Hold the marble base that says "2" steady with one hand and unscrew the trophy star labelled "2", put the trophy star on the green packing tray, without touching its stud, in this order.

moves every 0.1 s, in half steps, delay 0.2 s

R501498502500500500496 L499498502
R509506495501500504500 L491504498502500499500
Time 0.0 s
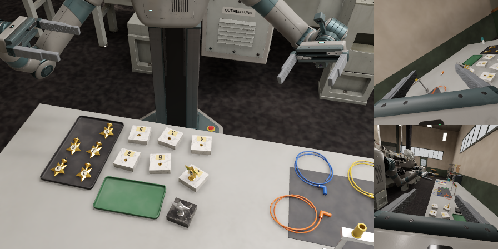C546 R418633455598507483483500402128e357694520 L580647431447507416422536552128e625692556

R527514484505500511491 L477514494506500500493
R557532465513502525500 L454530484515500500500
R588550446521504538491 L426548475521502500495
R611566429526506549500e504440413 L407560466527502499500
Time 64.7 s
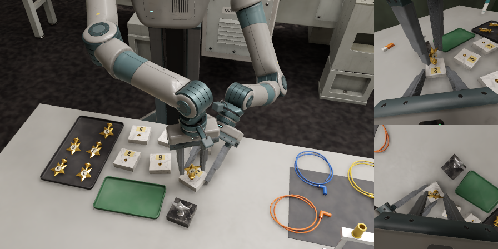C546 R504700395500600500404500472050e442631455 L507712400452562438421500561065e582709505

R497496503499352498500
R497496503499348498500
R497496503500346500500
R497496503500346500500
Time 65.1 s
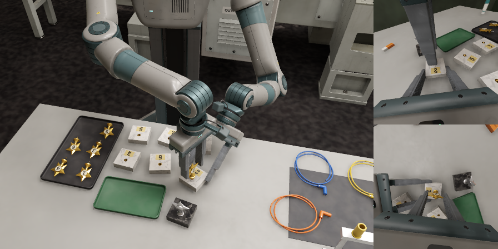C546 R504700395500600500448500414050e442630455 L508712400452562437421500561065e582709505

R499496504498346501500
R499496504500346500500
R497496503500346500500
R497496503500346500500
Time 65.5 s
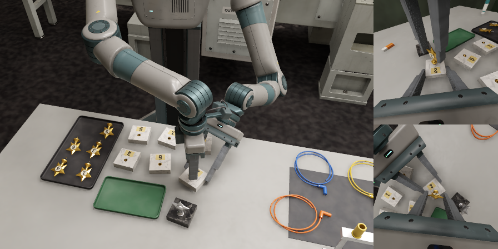C546 R504699396500600500531500405050e442629455 L507712400452561437421500561065e582709505

R497494503500346500500
R499492502500346500500
R499490502500350500500
R499492502498386501500
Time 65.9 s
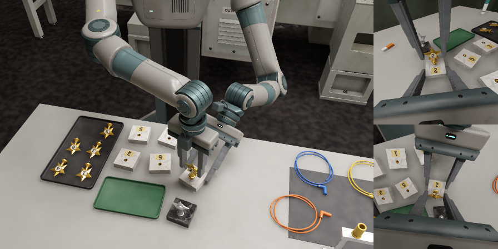C546 R504699396500600500592500461050e442628455 L507712400452562438421500561065e582709505

R497494503498432501500
R497496503500470500500
hold
hold
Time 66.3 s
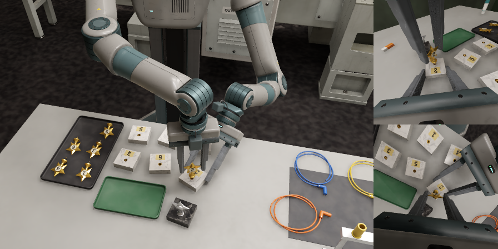C546 R504698395500600500598500519050e442627455 L507712400452562438421500561065e582709505

hold
hold
R495490504499504496500 L499496502500500500517
R490482503500510494500
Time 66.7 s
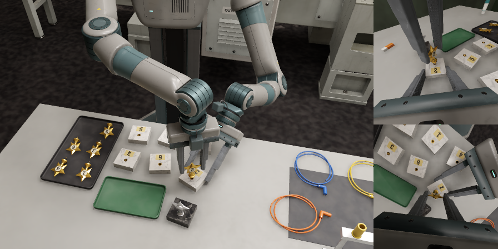C546 R504698395500600500598500522050e442627455 L507712400452562438421500561065e582709505

R479474498502522485500 L502490508
R467470493503538474500 L508482514
R449476488507558460500e377532493 L522466527
R435486483514574448500 L534450540
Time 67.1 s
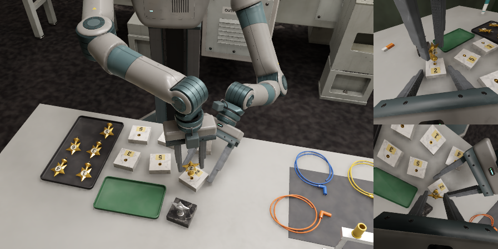C546 R502695395506600500599494512050e435627454 L508711401452562438421500561082e583708505

R421496479524588439500 L551438554
R414500475533596434500 L563432561
R409502474543598432500 L573430565
R407502473551594429500 L572432563
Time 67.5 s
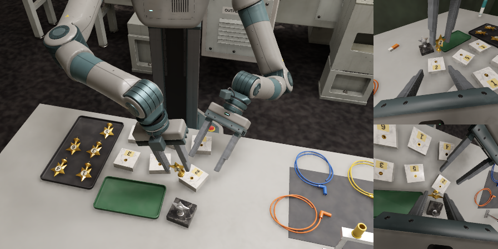C546 R491694392536593501588466466050e410636455 L515702408452562437420500561082e591706508

R405502473558590427500 L559444554
R402500472566582427500 L544458537
R402502472573574429500 L525476522
R407506473574564431500
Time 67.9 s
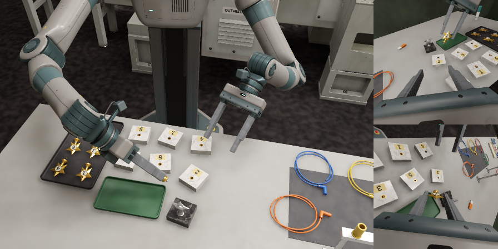C546 R476695387570572498542458419050e389651464 L526693416452562437420500561082e601701512

R418514476568552439500
R432526482558540448500
R453540488543526463500
R471550494528516475500
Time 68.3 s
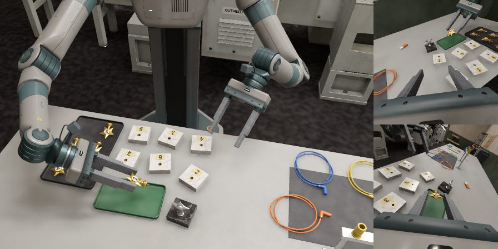C546 R462697383590544495502486401050e385662470 L527692417452562438421500561082e603700512

R485546498517510487500
R494536502
R497522503
hold
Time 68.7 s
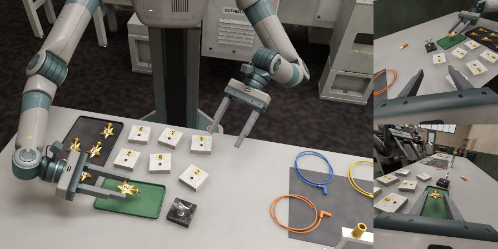C546 R458704382594534494493500400050e389667470 L527692417452562438421500561082e603700512

R499502502
hold
hold
hold
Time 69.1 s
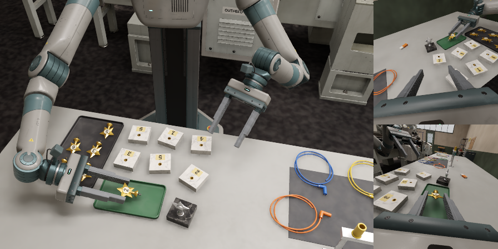C546 R458706382594534493493500400050e389667470 L527692417452562438421500561082e603700512

hold
hold
R503496503
hold
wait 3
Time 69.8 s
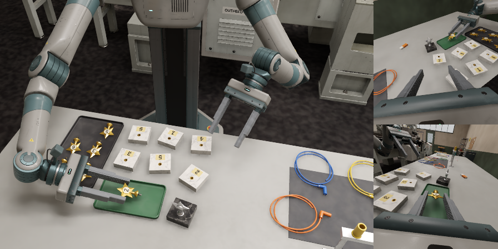C546 R458706381594534493493500400050e390667470 L527692417452562438421500561082e603700512

R499504502
R499510502
R499516502
R497518503
R495514505
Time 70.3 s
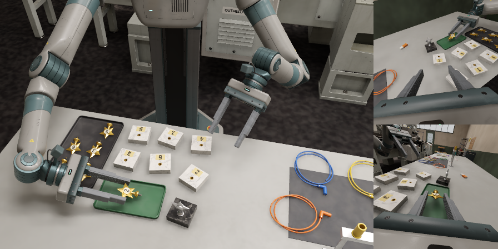C546 R458707381594534494493500400050e391667469 L527692417452562438421500561082e603700512

R495510505
R497506505
hold
hold
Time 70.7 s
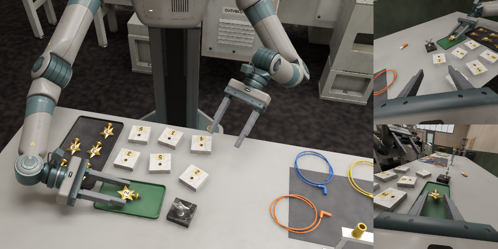C546 R458709381594534493493500400050e392667469 L527692417452562438421500561082e603700512

hold
R499498504500500500514
hold
hold
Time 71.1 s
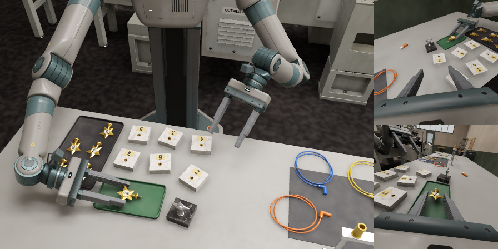C546 R458710381594534493493500400050e392667469 L527692417452562438421500561082e603700512

hold
R499494502
R495486504
R488470503499500504505
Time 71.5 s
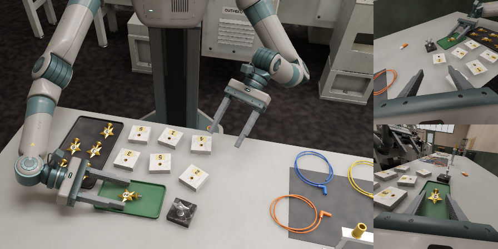C546 R458710381594534493493500400064e392667469 L527692417452562438421500561082e603700512

R473446506499500513500
R452424507500500523508
R433408507502500535500
R423406507502500543500
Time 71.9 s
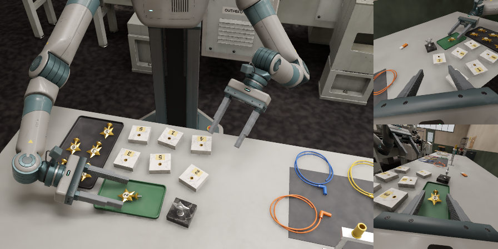C546 R455705382593537494493500400074e385665471 L527692417452562438421500561082e603700512

R431420507503500541500
R448442507503500532500
R469466507 L501498502
hold
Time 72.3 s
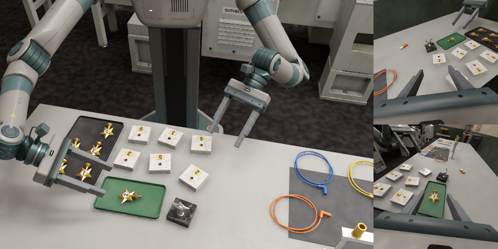C546 R444691382582556494493500400073e374652471 L527692417452562438421500561082e603700512

R495492504
hold
hold
hold
